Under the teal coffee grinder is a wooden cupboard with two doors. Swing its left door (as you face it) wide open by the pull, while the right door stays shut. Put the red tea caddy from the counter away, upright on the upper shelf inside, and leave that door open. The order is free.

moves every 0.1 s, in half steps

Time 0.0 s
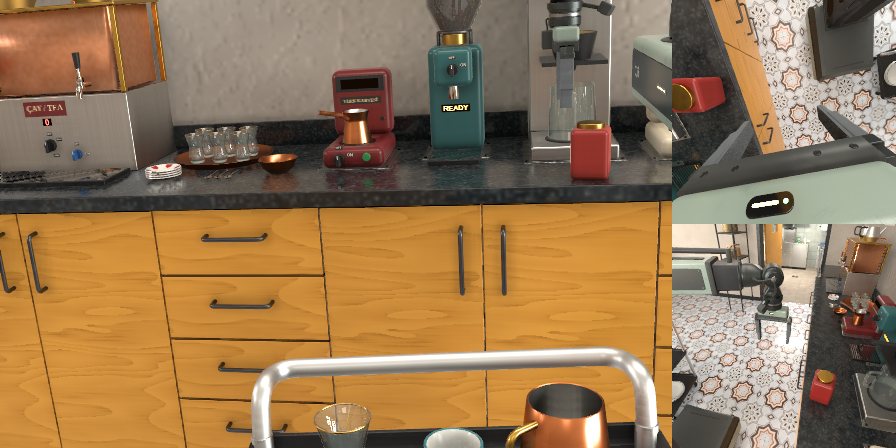C516 R612558658500600500478500402110e614491634

R500500500500500500495
R492500508502492496500
R481500520505480493486
R464498535509468489500
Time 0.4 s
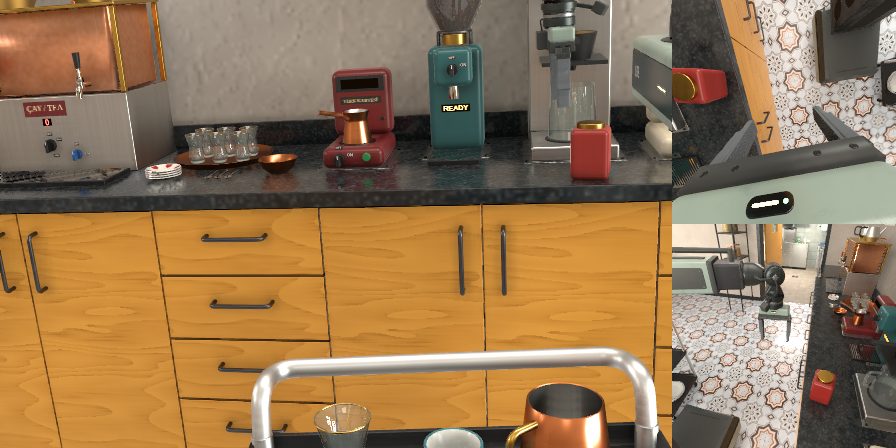C516 R609558661503600502487502401096e611491634

R453496545511458485492
R442494550511450483500
R440494549511448483492
R437490547512450481500
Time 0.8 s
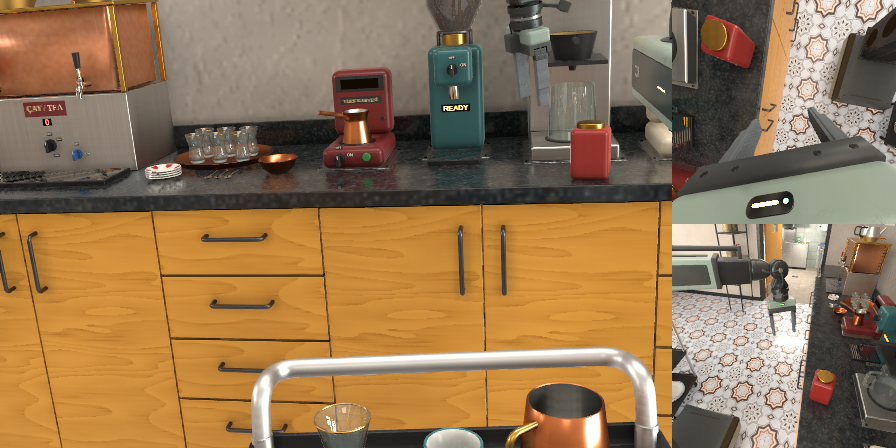C516 R598557671513598513523509403080e596491638

R432488547512450481491
R427488545512450481500
R426486543512450481492
R420482540513448479500
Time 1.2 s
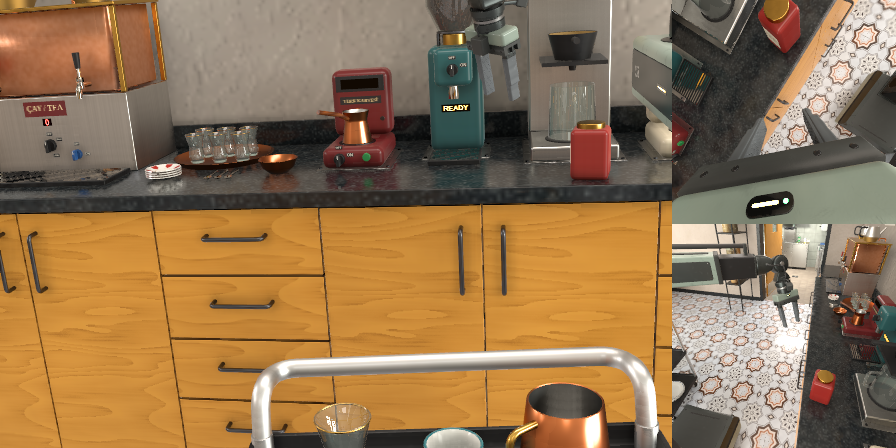C516 R582554680520594526558510419063e580491640

R417482537511450479492
R414480535511452479500
R413480533511452479495
R419480527510456480500
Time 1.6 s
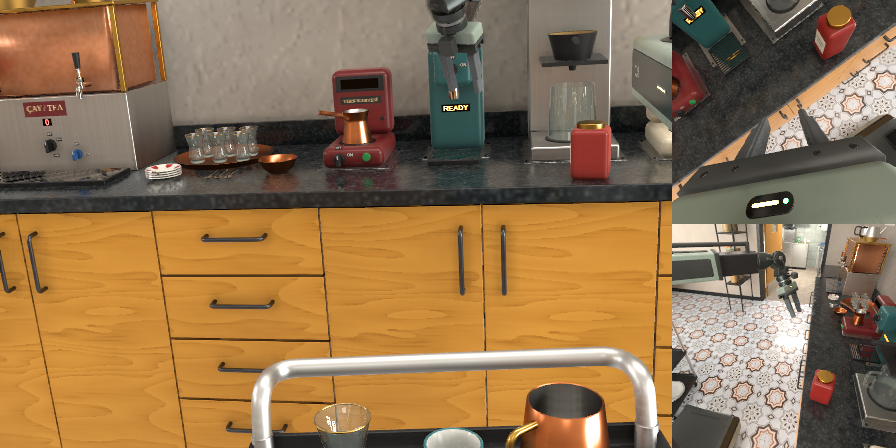C516 R565551687523589541583504445050e562491639

R431482521509462484500
R453488513506476490500
R479494504
hold
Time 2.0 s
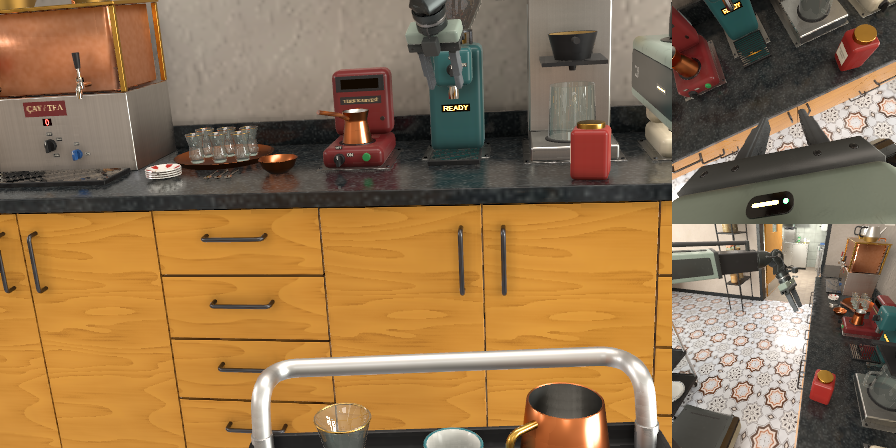C516 R556549690522586547590500457050e554491637

hold
R500500500500498500500
R500500500
R502502501500500500500
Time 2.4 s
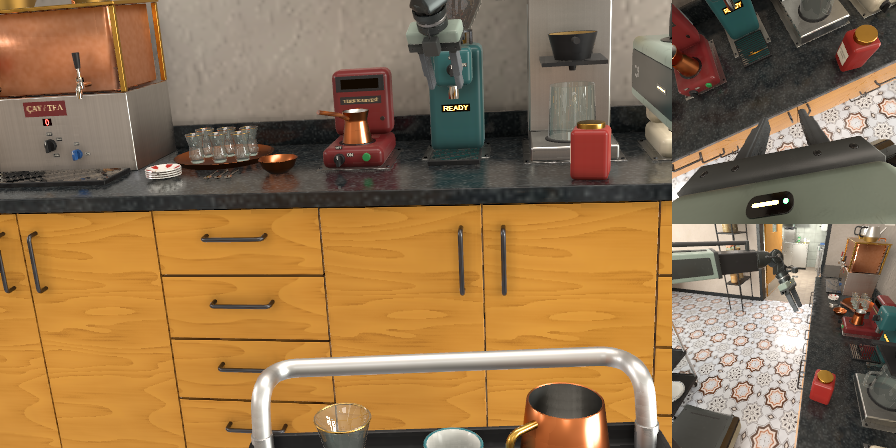C516 R557549690522586547591500458050e554491637

R502506501
R500512500e500514500
R500520500e500520500
R500528500e500528500
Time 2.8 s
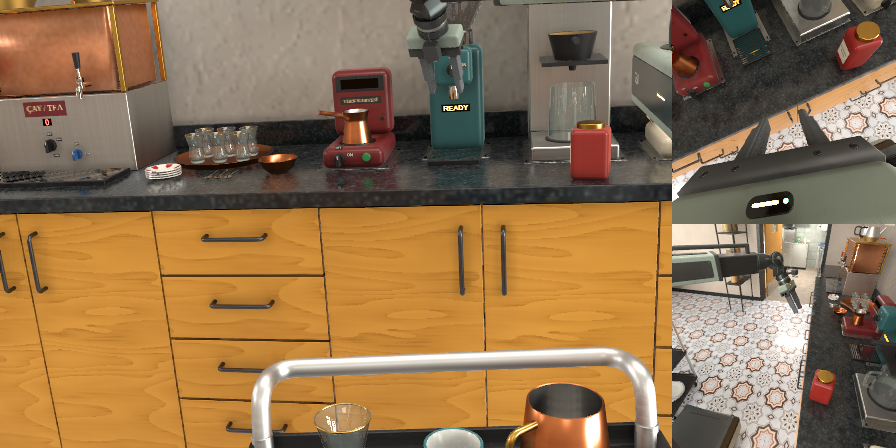C516 R557552690522586547591500458050e554494637

R500534500e500536500
R500540500e500540500
R500546500e501544503
R500552500e502546505
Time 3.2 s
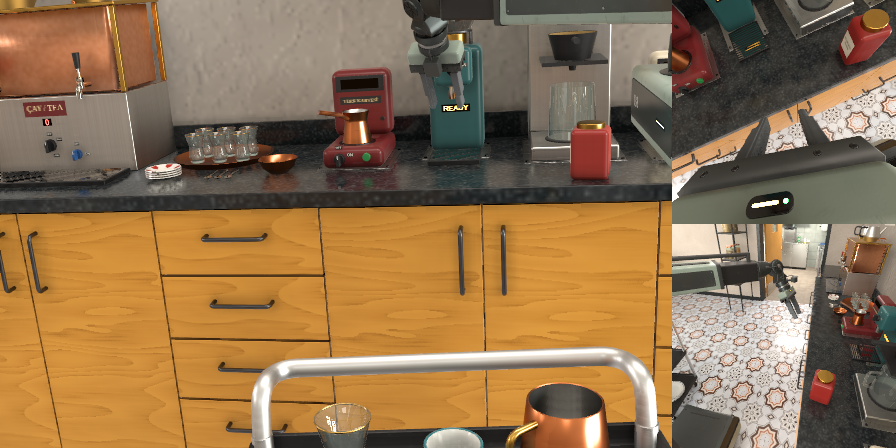C516 R557560690522586547591500458050e554502637

R500558500e503546508
R500558500e501546507
R500556500e500546504
R500552500e500546500
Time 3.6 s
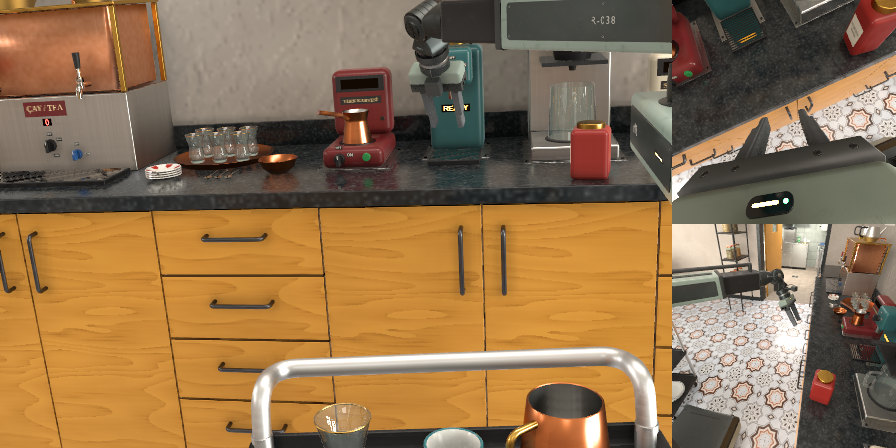C516 R557571690521587545591500458050e554512638

R500554500e500546500
R498554499e500546500
R500556500e501546503
R500556500e502546501
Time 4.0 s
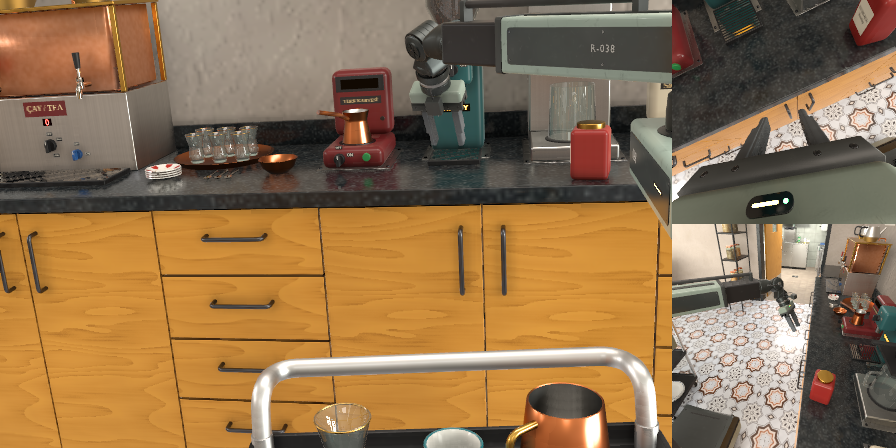C516 R557581690521587545591500458050e554522638

R500556500e502546501
R500554500e500546500
R500552500e501546498
R500554500e501546498
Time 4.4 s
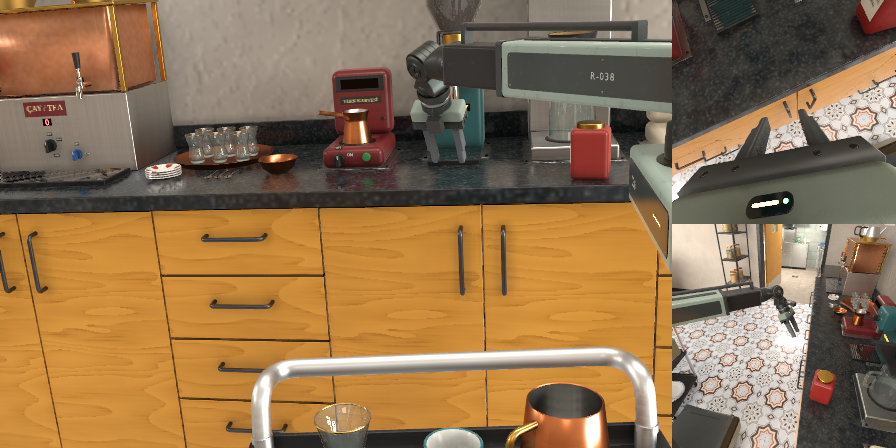C516 R557591690521587545591500458050e554532638

R500554500e500546500
R501556498e502546501
R501554498e502546501
R500552500e500546500
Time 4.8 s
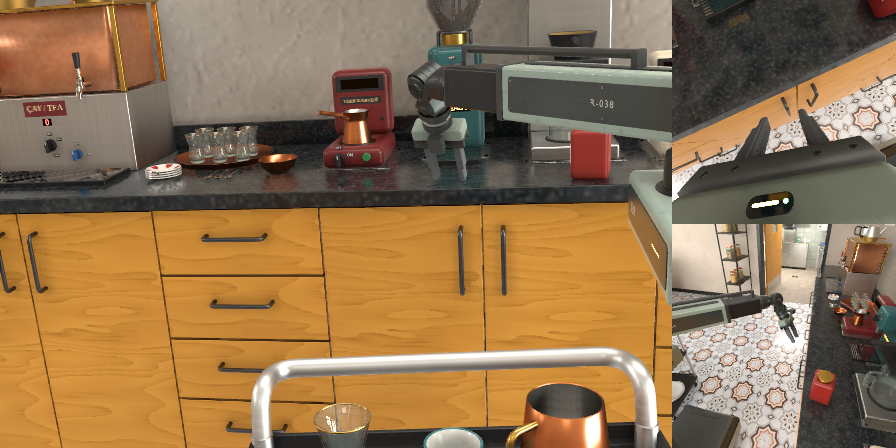C516 R557600690521587545591500458050e555542638

R499552502e499546502
R500554500e499546502
R500554500e502546501
R500554500e500546500
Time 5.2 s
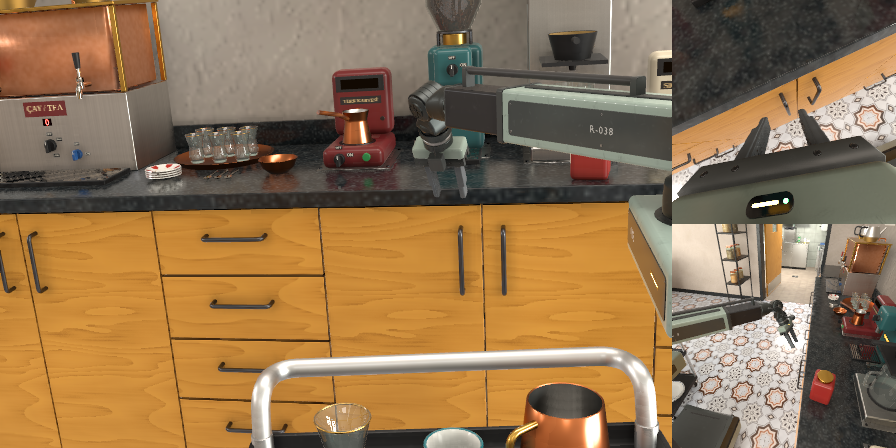C516 R557611690521587545591500458050e554552638

R500554500e500546500
R500552500e500546500
R500554500e500546500
R500554500e500546500
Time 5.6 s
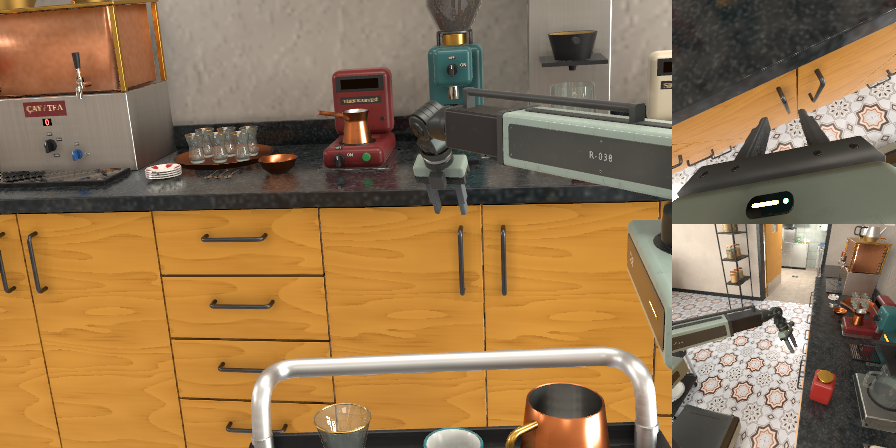C516 R557621690521587545591500458050e554562638

R500554500e500546500
R500554500e500546500
R500554500e500546500
R500554500e500546500
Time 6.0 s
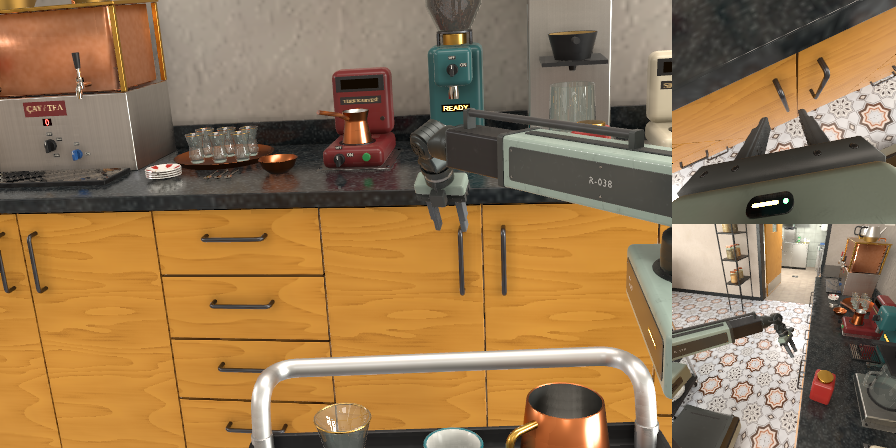C516 R557631690521587545591500458050e554572638

R500552500e500546500
R500552500e500546500
R500552500e500546500
R500550500e499546497
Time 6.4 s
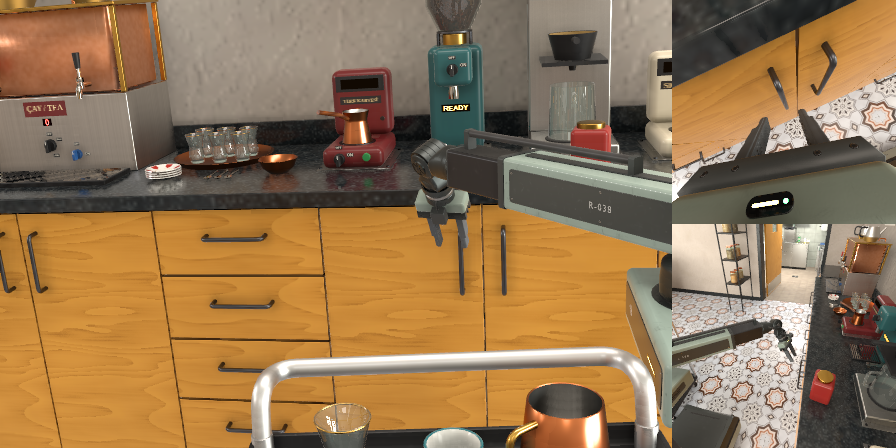C516 R557641690521586546591500458050e554582638

R500544500e498546495
R498536499e498540495
R500526500e499528497
R500516500e500516500
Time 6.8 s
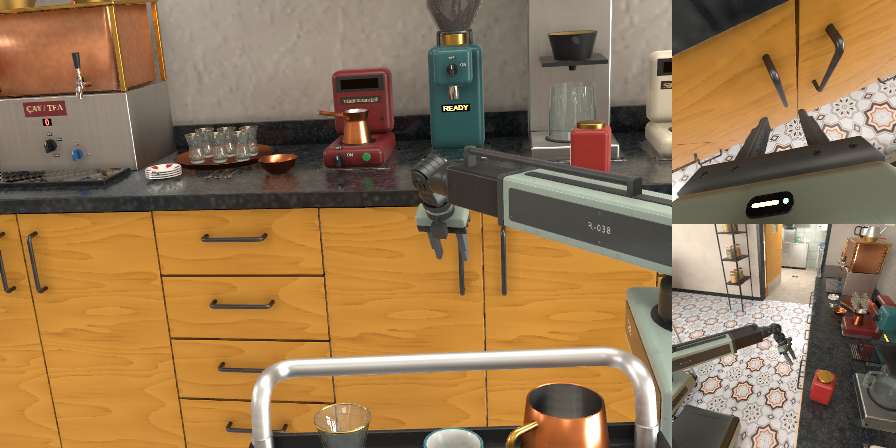C516 R557648690522586547591500458050e554590637

R500508500e500510500
hold
hold
R512502518499500502494
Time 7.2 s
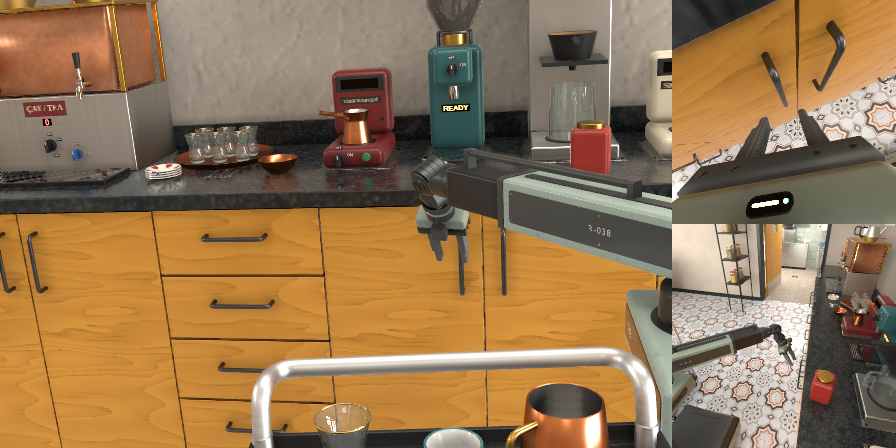C516 R557648690522586547591500458050e554591637

R521502537497500501488
R527502550
R524502551500500500484
R523502544500500500500
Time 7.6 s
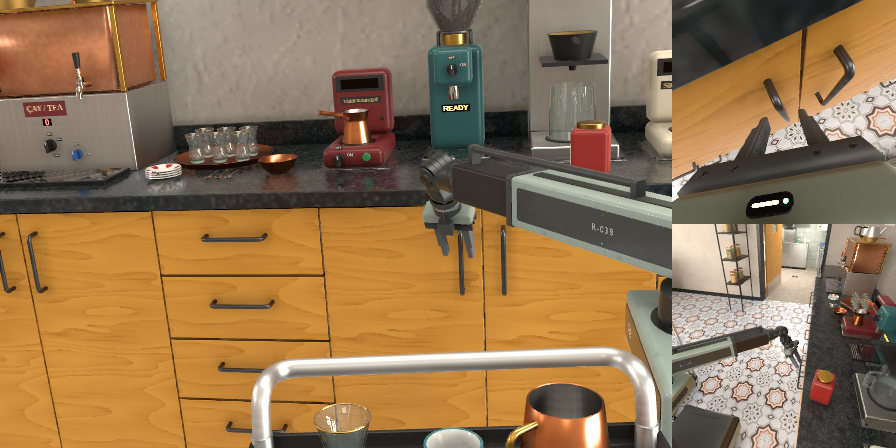C516 R562649700521586546591500458050e558591646

R517500533
R509498519500500500500
hold
hold
